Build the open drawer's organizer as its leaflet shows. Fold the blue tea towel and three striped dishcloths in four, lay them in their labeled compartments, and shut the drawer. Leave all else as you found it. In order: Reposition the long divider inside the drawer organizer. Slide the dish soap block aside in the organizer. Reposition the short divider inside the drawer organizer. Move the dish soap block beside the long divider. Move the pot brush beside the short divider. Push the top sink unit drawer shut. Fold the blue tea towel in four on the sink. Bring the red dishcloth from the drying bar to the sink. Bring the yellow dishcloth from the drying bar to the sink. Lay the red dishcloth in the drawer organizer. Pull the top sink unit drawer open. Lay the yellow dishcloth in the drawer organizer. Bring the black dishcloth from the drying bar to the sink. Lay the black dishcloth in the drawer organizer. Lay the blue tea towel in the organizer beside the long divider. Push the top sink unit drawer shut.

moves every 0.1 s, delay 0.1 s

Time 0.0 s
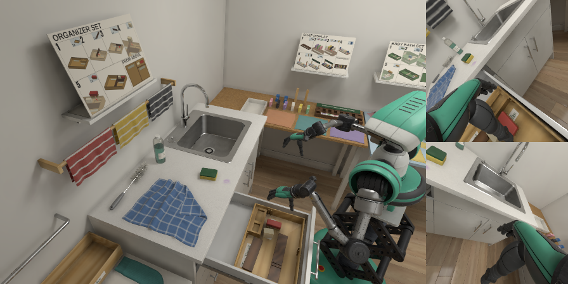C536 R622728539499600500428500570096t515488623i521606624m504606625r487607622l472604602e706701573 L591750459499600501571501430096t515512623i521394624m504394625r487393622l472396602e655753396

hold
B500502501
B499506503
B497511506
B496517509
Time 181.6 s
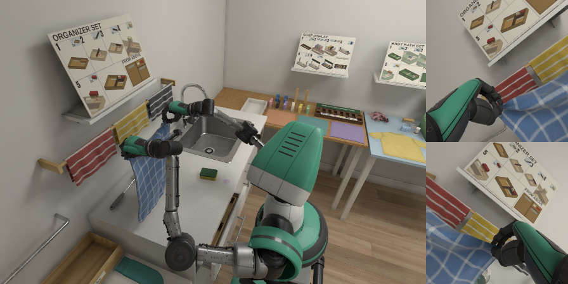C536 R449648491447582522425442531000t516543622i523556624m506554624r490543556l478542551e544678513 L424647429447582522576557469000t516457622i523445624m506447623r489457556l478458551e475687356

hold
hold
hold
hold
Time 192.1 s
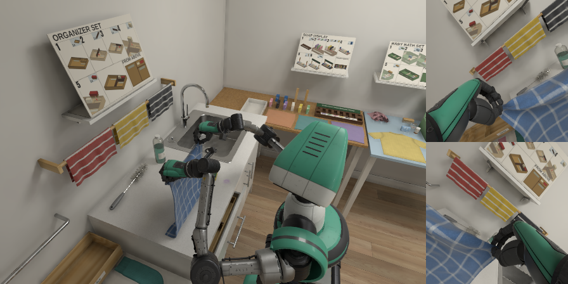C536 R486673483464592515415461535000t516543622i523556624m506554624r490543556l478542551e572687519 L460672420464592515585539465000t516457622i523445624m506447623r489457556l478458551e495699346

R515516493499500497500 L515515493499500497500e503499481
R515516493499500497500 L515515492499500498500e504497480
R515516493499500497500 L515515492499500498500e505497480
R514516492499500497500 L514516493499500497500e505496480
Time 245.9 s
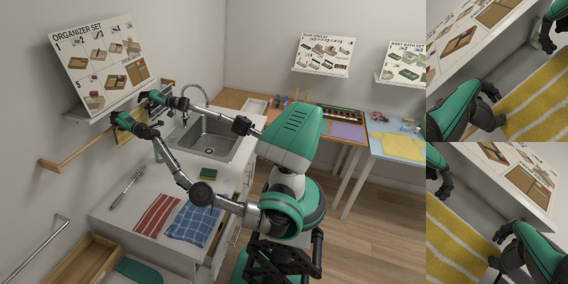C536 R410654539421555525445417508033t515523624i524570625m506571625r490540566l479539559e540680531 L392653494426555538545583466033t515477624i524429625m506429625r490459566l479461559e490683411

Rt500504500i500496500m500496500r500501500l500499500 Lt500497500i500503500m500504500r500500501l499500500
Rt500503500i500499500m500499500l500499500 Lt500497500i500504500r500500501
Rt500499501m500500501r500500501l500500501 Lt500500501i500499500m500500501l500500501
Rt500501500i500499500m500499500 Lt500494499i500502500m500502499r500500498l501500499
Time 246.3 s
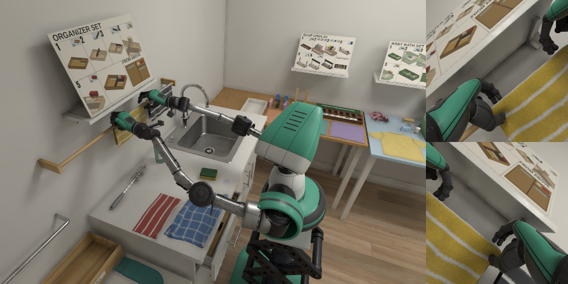C536 R410654539421555525445417508027t515527624i524568625m506568625r490541566l479539559e540680531 L392653494426555538545583466026t515474624i524432625m506433625r490460566l478461559e490683411

Rt500505499i500497500m500496499r500500499l500501499 Lt500501500i500499500m500501500r499500500l501500500
Rt500504500m500496500r500499500l501500500 Lt500497499i500502500m500503499r500500499
Rt500502500i500501500m500499500 Lt500501501i500500501m500500501r500500501
Rt500507499i500498500m500498500r500500499l500500499 Lt500498500i500504500m500502500
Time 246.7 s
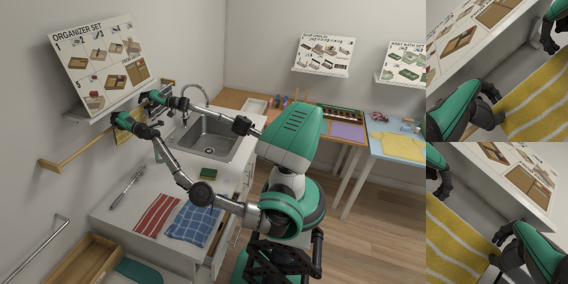C536 R410654539421556525445417508022t515528624i524566625m506564625r490540566l479539560e540680531 L392653494426555538545583466023t515471624i524432625m506435625r490460565l479461559e490683411

Rt500501500i500500501m499500500r500501500l500500499 Lt500501500i500501500m500500501
Rt500505499i500498500m500498500 Lt500495499i500503499m500504499r500500499l500500499
Rt500501500m500500501r500500501l500500501 Lt500501500i500501500m500501500r500501500l500500501
Lt500497499i500502499m500502499r500500499l500500499
Rt500502500i500499500m500501500 Lt500493498i499504499m500503499r500500497l500499498
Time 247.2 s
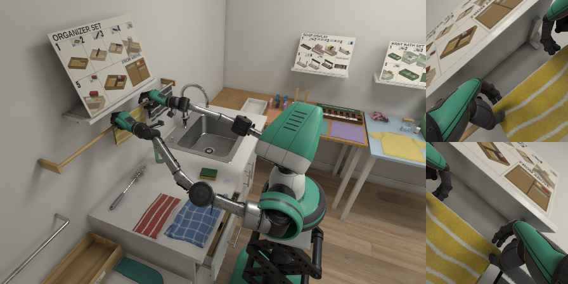C536 R410654539421556525445417508021t515528625i524565625m506563625r490541566l479539559e540680531 L392653494426555538545583466019t515470624i524435625m506437625r490460566l479461559e490683411

Rt500506499i500496500m500495499 Lt501490498i499505499m500504499l501500497
Rm500494499 Lm500503499r500500497l501499497
Rt500502500i500495500m500495500 Lm500503499r500500497
Ri500495500m500495500 Lt500490498i500505499m500504499r500500497l500500498
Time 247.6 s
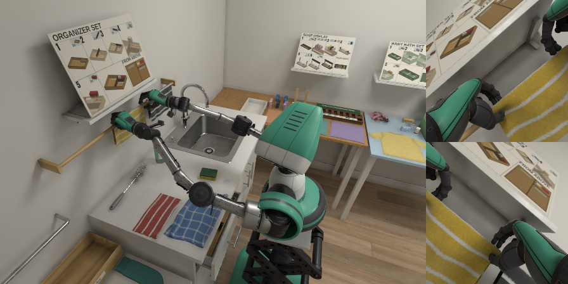C536 R410654539421556525445417508017t515529625i524561625m506560625r490540566l478539560e540680531 L392653494426555538545583466016t516469624i523436625m506438625r490460563l479461556e490683411

Ri500495500m500495500 Lr500500497l500500498
Ri500494500m500494500 Lt500490497l500500498
R499501500t500503499i500493499m500493499 Lt500489497i499506499m499505498r500499497l500499498
Ri499491499m500497499 Ll500499498
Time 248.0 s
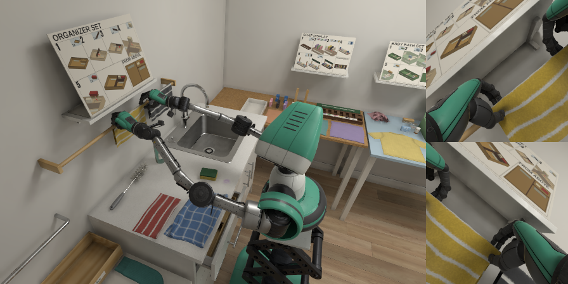C536 R410654539420555525445417508015t515527625i524558627m507557627r490540566l478539560e540680531 L392653494426555538545583466016t516468624i524437625m507439625r490460559l479460553e490683411

Rt500507498i499495498m500496498
Rt500512497i498493497m499494497r500500499l501500499 Lm500505498r499499499l500499499
Rt501516496i498491496m499492496r500500497l501500497 Ll500499499
Rt501517496 Lr500499499
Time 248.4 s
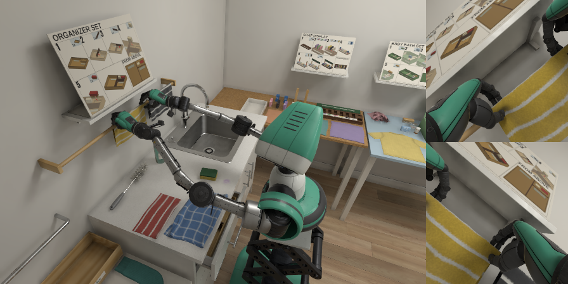C536 R410654539420555525445417508015t515527625i525558627m507556626r490540566l478539559e540680531 L392653494426555538545583466016t516469624i524437625m506439625r490459557l478459552e490683411

Rr500500497l501500497 Lr500498499
Rt500512497i498492497m500494497r500500497l501500498 Lt500490498
Rr500500497l500500498
Rr500501498l500501498
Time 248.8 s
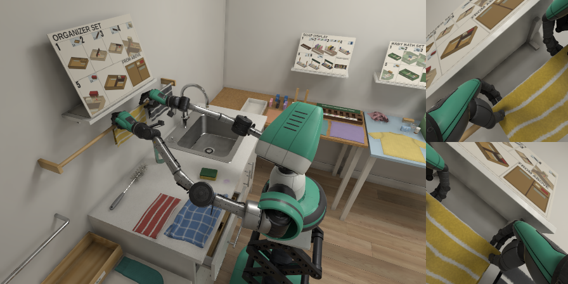C536 R410654539420555525445417508014t515528625i525558626m507556626r490540562l479539555e540680531 L392653494426555538545583466016t516469624i524437626m506439625r490457556l478458551e490683411

Ri498492498 Lt500489497
Rr500501499
Lt500491498m500505499
Lt500495498i500504499m500503499
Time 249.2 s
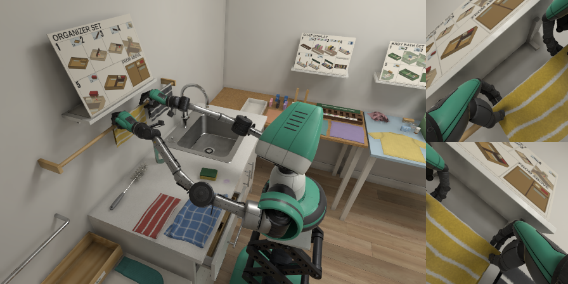C536 R411653539420555525445417508014t515528625i525557627m507556626r490541560l479540554e540680531 L392653494426555538545583466016t516468625i524437626m506439625r490457556l478458551e490683411

Lr500501502l501501501
Lt500494498l501501502
Lt500493499r500501502
hold
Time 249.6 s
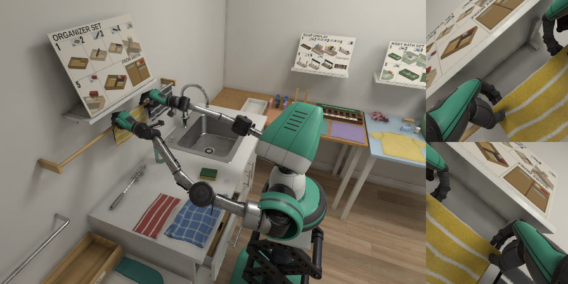C536 R411653539420555525445417508013t515528625i525557627m507556626r490541560l479540554e540680531 L392653494426555538545583466016t516469624i524437626m506439625r490458558l479459552e490683411

Lt500492498m500504499
Li499505499
hold
Lt500492498
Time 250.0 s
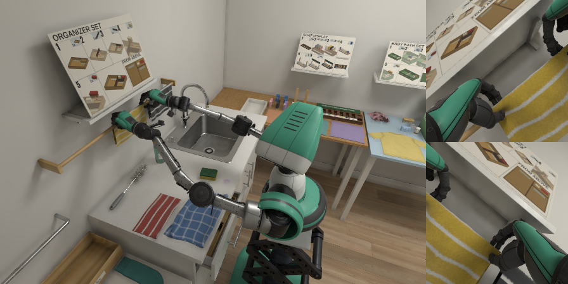C536 R411653539420555525445417508013t515528625i525557627m507556626r490541560l479540554e540680531 L392653494426555538545583466016t516469624i524437626m506439625r490458558l479459553e490683411

Lr500500499
Lt500491498l500500499
Lr500499499
Ll500499499
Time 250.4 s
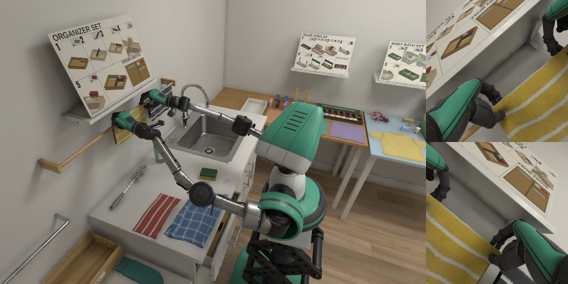C536 R411653539420555525445417508013t515528625i525557627m507556626r490541560l479540554e540680531 L392653494426555538545583466016t516469625i524437626m506439625r490458558l479459552e490683411

Lt500490497i499506498m500505498r500499499
Lt500489497
Ll500500499
Lr499500499
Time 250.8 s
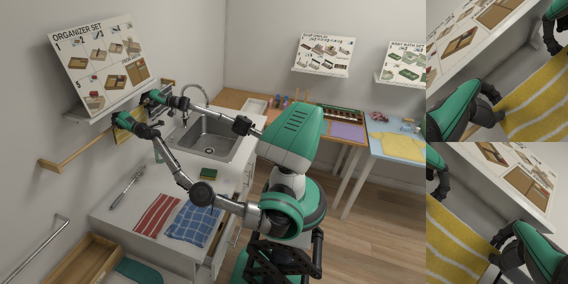C536 R411653539420555525445417508013t515528625i525557627m507556626r490541560l479540554e540680531 L392653494426555538545583466015t516469624i524437626m507439625r490457557l478458552e490683411

Lt500492498i499505499
Lt500494499i500504499m500503499r500500501l501500501
Lr500501502l501501502
Lt500493498
Lt500492498i499505499m499504499
Lt500491498
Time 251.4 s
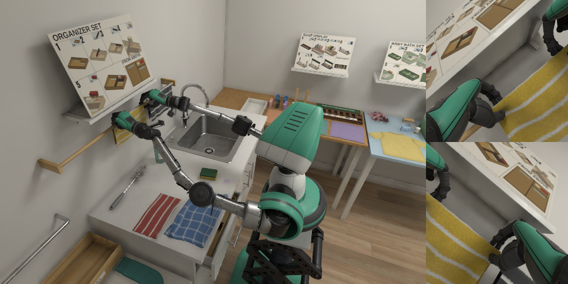C536 R411653539420555525445417508013t515528625i525557627m507556626r490541560l479540554e540680531 L392653494426555538545583466016t516469625i524437626m507439626r490458558l479459553e490683411

Lm499505498
Lt500489497i499506498r500499499l500499499
Lt500488497i499507498m500506498r500499498
Lt500487496m500507497l500499499
hold
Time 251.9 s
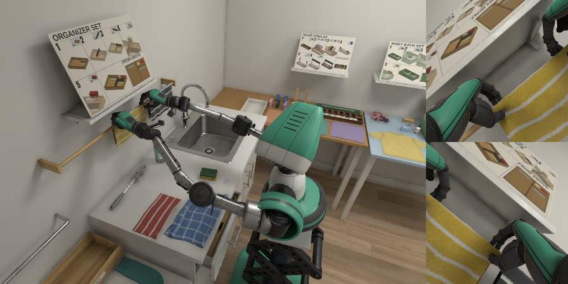C536 R411653539420555525445417508013t515528625i525557627m507556626r490541560l479540554e540680531 L392653494426555538545583466015t516469625i524437626m506439626r490457557l478458552e490683411

Li499508498l500500499
hold
Lt501485495m500508497
R499502500l500500501 L499501500t501484495i499509497
L500500500
R500502500m499494498r500500501 L501499500
R501501500
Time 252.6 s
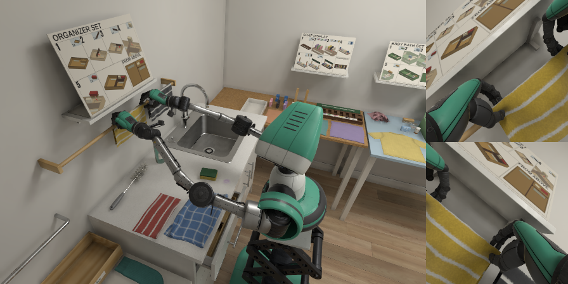C536 R411653539420555525445417508013t515529625i525557627m507555626r490541560l479540555e540680531 L392653494426555538545583466015t516468625i524437626m507439626r490457556l478458551e490683411

R501501500 L502499499
R501501500 L503498499
R501501500 L503498499
R501501500t501510498r499500499 L503497499
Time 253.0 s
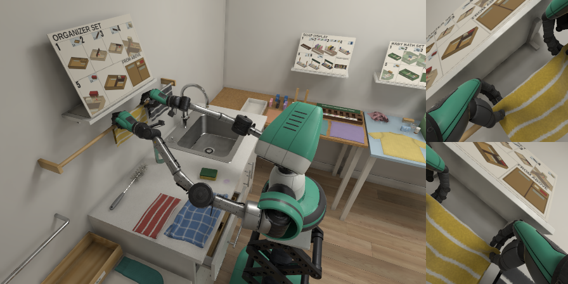C536 R411653538420555525445417508007t515532624i524555626m507553625r490541561l479540555e541680532 L392652494426555538545583466015t516468624i524437626m507439626r490457556l478458551e490684410

Rt501510498i499495498m499496498r499501499l500500499
R500501501t501509498i499496498m499495498r500501498 L501499500t500491497i499505499m499505498
R500501500t501510497i499495498m499494497r500501498l500501498 L499501500t499496499i500501500m500501500r500500501l501500501
R500500500t501511497r500501498 L499501500t499496499r500501502l501501502
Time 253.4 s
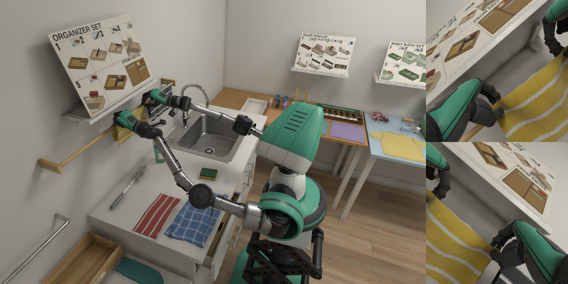C536 R412653538420555525445417508000t515536623i523551625m506552625r490542559l478541554e541680533 L394651493426555538544583466004t516462623i523442625m506444624r490457556l478458551e490684409

R500500500t501512496i498494498m500493497r500501498l500501498 L499500499t499495498i500502499m500502499
R501499500r500501498 L499500499t500493498i499503499m500503499
R501499500 L500499499t500493498
R501499499t501512496i499493497m499492496 L501499499t500492498i499504499m500503499r500499499l500499499
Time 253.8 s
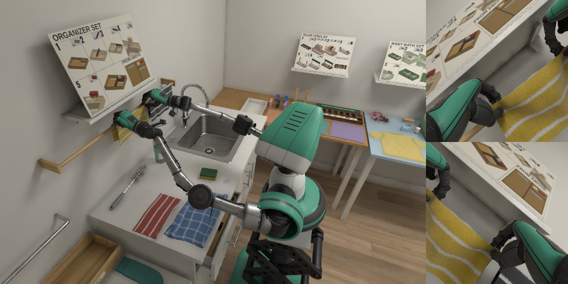C536 R413652538421555525445417508000t515537624i523551625m506551625r490543557l478542552e542680533 L394651493426555538545583466002t516460622i523442624m507444624r490458558l478459553e489684408

R501499499 Lt500492497m499504498
R502499499i499493498l500500499 L501499500t500492497i500505498r500499498
R502499500 L502498500m499505498
R502499500 L502498499l500500499e500498496
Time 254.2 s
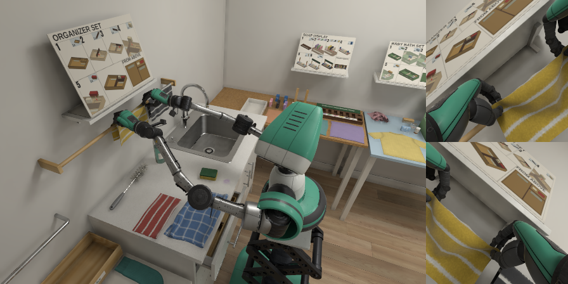C536 R413652538421555525445417508000t515537624i524550625m506551625r490543556l478542551e542680534 L395651493426555538545583466000t516459622i523443624m506444624r490457557l478458552e489684408

R502499499t501513496 L502499499i499505499e500498495
R502498499 L502499499
R501499499
Lt500492497
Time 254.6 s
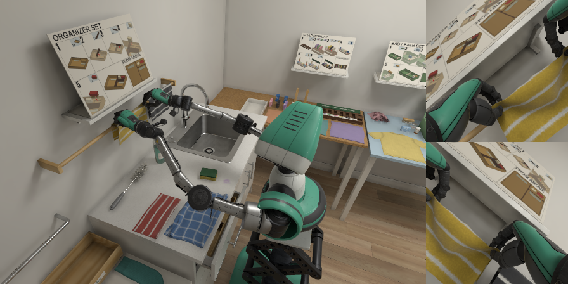C536 R414652537421555525445417508000t515537624i524550625m506551625r490543556l478542551e542680534 L395650492426555538545583466000t516459622i523443625m506445624r490457556l478459551e489683407

hold
hold
hold
hold
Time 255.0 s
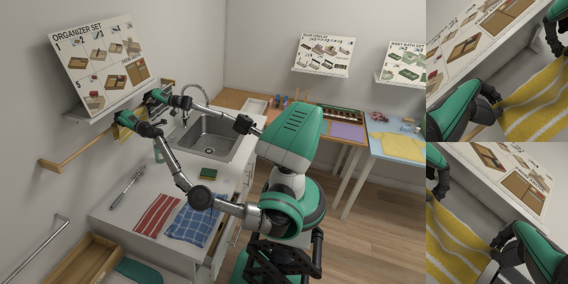C536 R414652537421555525445417508000t515537624i524550625m506551625r490543556l478542551e542680534 L395650492426555538545583466000t516459622i523443625m506445624r490457556l478459551e489684407

hold
hold
hold
hold
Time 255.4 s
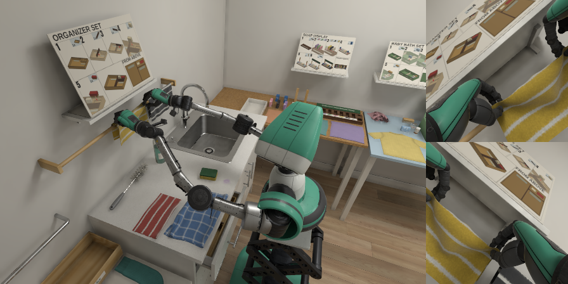C536 R414652537421555525445417508000t515537624i524550625m506551625r490543556l478542551e542680534 L395650492426555538545583466000t516459622i523443625m506445624r490457556l478459551e489684407

hold
hold
hold
hold
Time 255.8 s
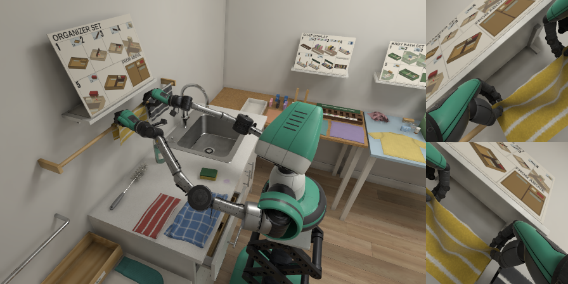C536 R414652537421555525445417508000t515537624i524550625m506551625r490543556l478542551e542680534 L396650492426555538545583466000t516459622i523443625m506445624r490457556l478459551e489684407

hold
hold
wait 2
R501499500t502515495i498493497m500492496 L501499499t501490497i499506498m500505498
R502499499t502516495i498492497m500491496 L502499499t501489496
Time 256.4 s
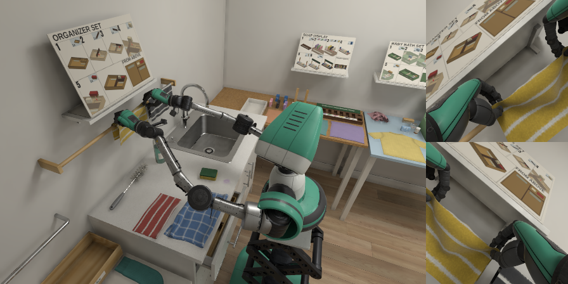C536 R414652537421555525445417508000t515537624i524550625m506551625r490543556l478542551e542680534 L396650492426555538545583466000t516459622i523443625m506445624r490457556l478459551e489684407

R505499498 L504499498
R506499498t502517494 L506498498t501488496i499507498m500506498
R508498497501500500500i497492497m498490495 L508497497
R510498496 L510497496m500506497
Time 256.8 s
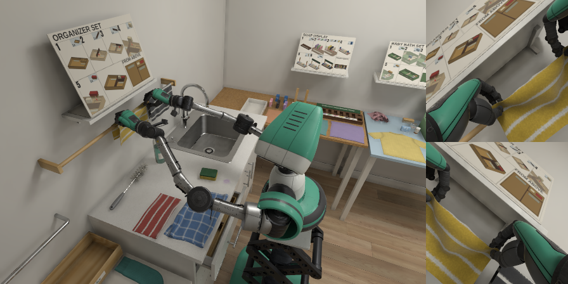C536 R415651537420555525445417508000t515537624i524549625m507551626r490543556l478542551e543680536 L397650492426555538545583466000t516459623i524443625m506446624r490457556l478459551e489684405

R512498495 L512497495t500487495i498508497m500507497
R513497495i497491496 L514496495
R515497495500500499500 L515497495
R517497495499500498500t502518494 L517497495500499499500
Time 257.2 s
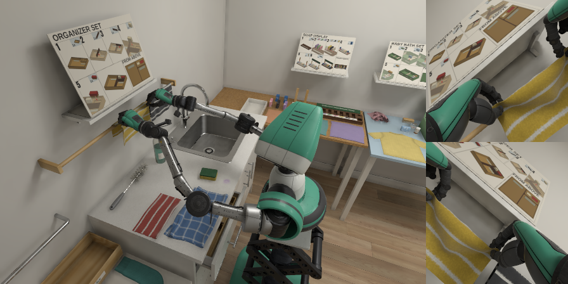C536 R420650535420555526445417507000t515537624i523549625m506550626r490543556l478542551e546681539 L402649490426555538544583466000t516459623i523443625m507446625r490457556l478459551e488686401

R519498494499500498500 L519497494500499498500
R521497493499500498500 L521496494499500498500
R521498493499500497500 L521497494499500498500
R521499493499500497500m499490495 L521499494499500497500
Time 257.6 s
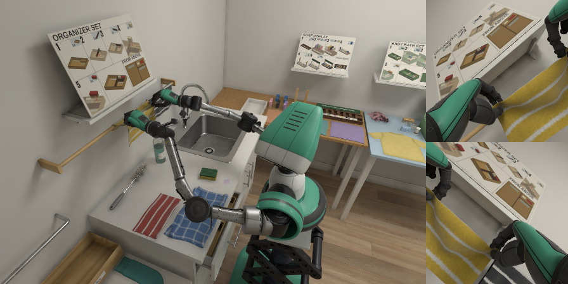C536 R428649532422557525443418508000t514537624i523549625m506550626r490543556l478542551e550682544 L409648487427557537546582466000t516459623i523443625m507446625r490457556l478459551e487688396

R521501494499500497500 L521501494499500497500e500499487
R521504495499500497500 L521503495499501496500
R520506495499500496500 L521505496498501496500
R520509496498500495500 L520509496498500496500
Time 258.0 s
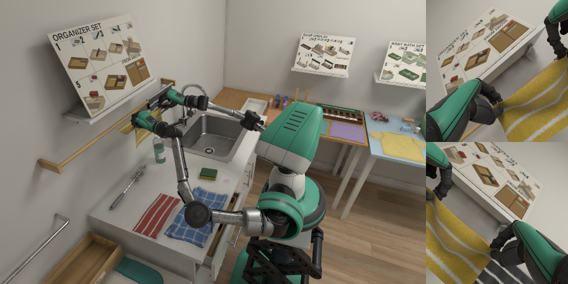C536 R437650529424560524441420510000t514537624i523549625m507550626r490543556l478542551e555682549 L418648484429560537549580465000t516459623i523443625m507446625r490457556l478459551e487688391

R519512497498500495500e509507509 L519512497498500495500
R516515498498500495500 L516514498498500495500
R512519500498500495500 L512518500498500495500
R509522501498500495500 L509522501498500495500
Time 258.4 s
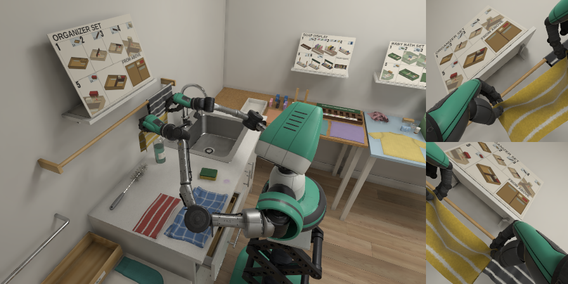C536 R445655528428565523436424512000t514537624i523549625m507550626r490543556l478542551e559684552 L426653483433565535554576463000t516459623i523443625m507446625r490457556l478459551e486690388

R505527503499499495500 L505527503499500496500
R501530505499499496500 L501530505499500496500e500510497
R498532506498500496500 L498533506498500496500
R497534507498500496500 L497533506498500496500
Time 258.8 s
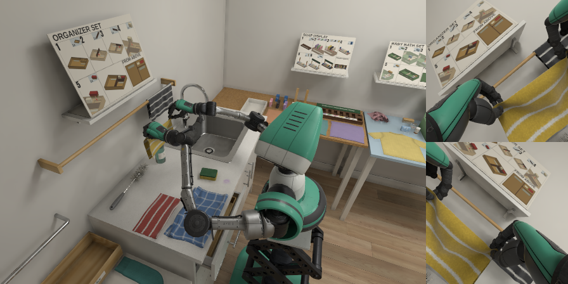C536 R447666529432570521431429513000t514537624i523549625m507550626r490543556l478542551e562688555 L429665484437570534558571461000t516459623i523443625m507446625r490457556l478459551e486694386

R497534507499500496500 L497534507498500496500
R497534507499500496500 L497533507499500496500
R497533507499500496500 L497533506499500496500
R497532506498500496500 L497533506498500496500e501510500
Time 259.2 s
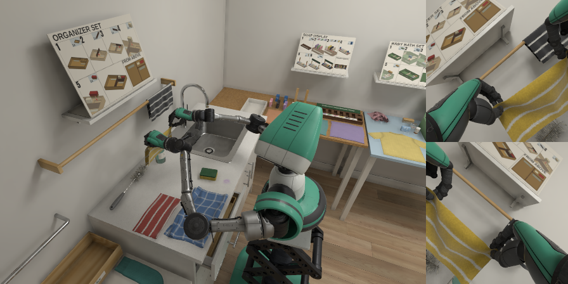C536 R446680532436574519427433515000t514537624i523549625m507550626r490543556l478542551e564693557 L427679486441574532562567460000t516459623i523443625m507446625r490457556l478459551e486700387

R496532506498500496500 L497532506498500496500e501509500
R497529506499500496500 L497529504499500497500e501509500
R498518503 L498519503
hold
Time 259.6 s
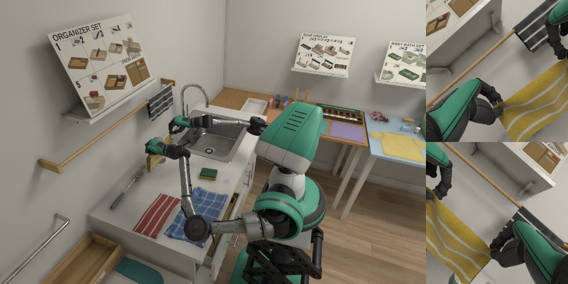C536 R445695534440578518423438516000t514537624i523549625m507550626r490543556l478542551e566698558 L426694489445578530566562458000t516459623i523443625m507446625r490457556l478459551e487705387

hold
R501499500 L501499499
hold
hold
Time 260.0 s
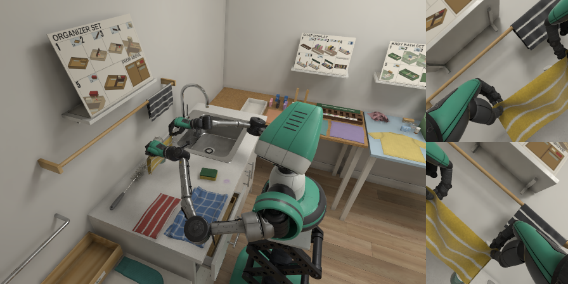C536 R445695534440578518423438516000t514537624i523549625m507550626r490543556l478542551e566698558 L426694489445578530566562458000t516459623i523443625m507446625r490457556l478459551e487705387

hold
hold
R500501500 L500501500
R499511502499500499500 L498512501499500498500
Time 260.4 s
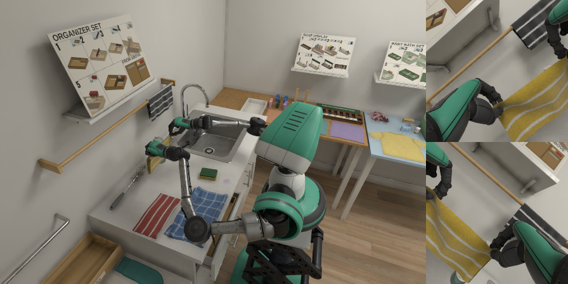C536 R445696534440578518423438516000t514537624i523549625m507550626r490543556l478542551e566698558 L426694489445578530566562458000t516459623i523443625m507446625r490457556l478459551e487705387

R497523503498500497500 L497524503499500497500
R495530505498500496500 L496529505499500496500
R495530504499500496500 L496529505498500496500
R497528504499500496500 L497528503498500496500
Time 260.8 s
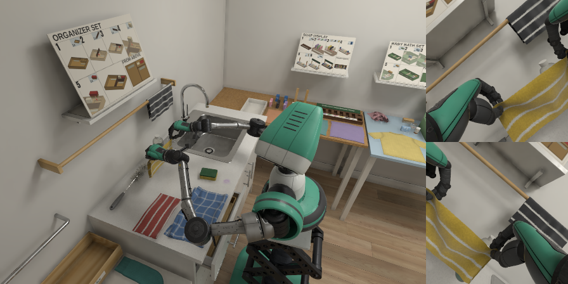C536 R444704536443581516421441517000t514537624i523549625m507550626r490543556l478542551e566701557 L425702490448581529568559457000t516459623i523443625m507446625r490457556l478459551e487708388

R499527503499500496500 L499527502499500497500
R502524501499500497500 L502524501499500497500
R505522499498500497500 L504522500498500496500e501505498
R507519498498500496500 L507520498498500496500e501503496
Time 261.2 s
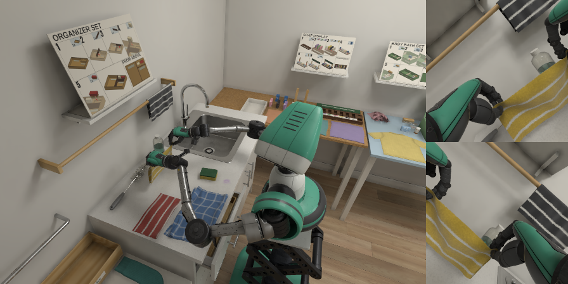C536 R443715537448584515418446518000t514537624i523549625m507550626r490543556l478542551e566704557 L424714491452584527571555456000t516459623i523443625m507446625r490457556l478459551e488712388

R509518497499500496500 L510517496499500496500
R511516496499500496500 L512515496499500496500
R513515495498500496500 L512515495498500496500
R514514495498500496500 L513514495498500496500
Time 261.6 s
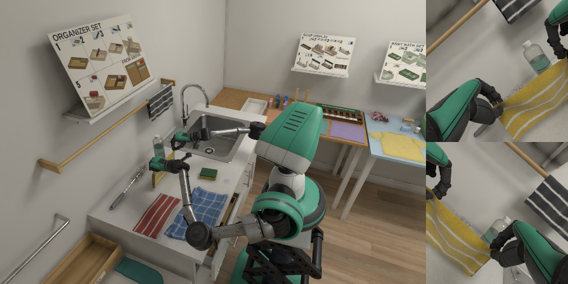C536 R447723535452587513415450519000t514537624i523549625m507550626r490543556l478542551e568706558 L428722490457587525574549455000t516459623i523443625m507446625r490457556l478459551e489714386

R514514495498500495500 L513513495498500495500
R513513495498500495500 L514512495499500495500
R513512495498500495500 L514512495498500495500
R514512494499500495500 L514512495498500495500
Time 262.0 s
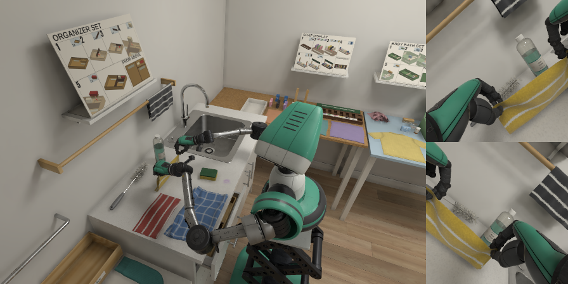C536 R452729533458590510413456521000t514537624i523549625m507550626r490543556l478542551e571707559 L434728488463590523577544453000t516459623i523443625m507446625r490457556l478459551e490716384

R514512495499500495500 L514512495498500495500
R514512495498500495500 L514512495498500495500
R513512495498500495500 L514512495498500495500
R513512495498500495500 L513512495498500495500
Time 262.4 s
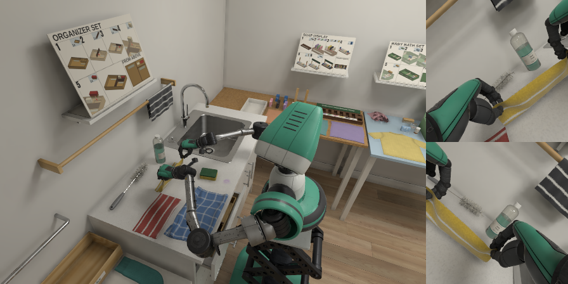C536 R458735531464593508410463522000t514537624i523549625m507550626r490543556l478542551e574708560 L440733485469593520580537452000t516459623i523443625m507446625r490457556l478459551e490718382

R514512495498500495500 L513512494498500495500e501500494
R514512495498500495500 L514512495498500495500
R514512495498500495500 L514512495498500495500
R514513494498500495500 L514513495498500495500
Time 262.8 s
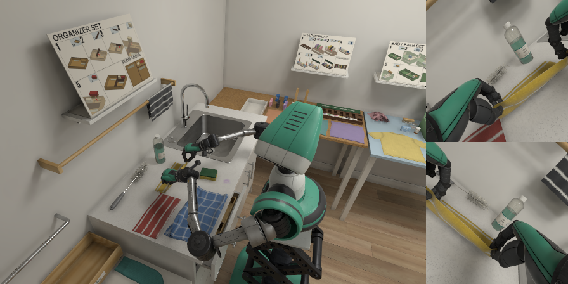C536 R464740528470595505408470523000t514537624i523549625m507550626r490543556l478542551e576708561 L446738483476595517582530451000t516459623i523443625m507446625r490457556l478459551e491719379

R513513495498500495500 L513512495498500495500
R513512495498500495500 L513512495498500495500
R512511495499500495500 L513511495499500496500
R511510495499500496500 L511509496499500496500
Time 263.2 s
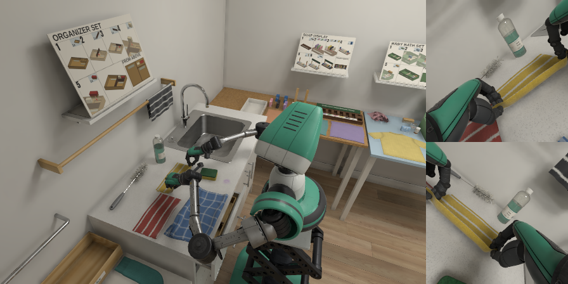C536 R470745526477597502406477524000t514537624i523549625m507550626r490543556l478542551e579709562 L451744480482597514584523451000t516459623i523443625m507446625r490457556l478459551e492721377

R509508496499500497500 L509507496499500497500
R506505498499500498500 L506505498499500498500
R504503499499500498500 L504504499499500498500
hold
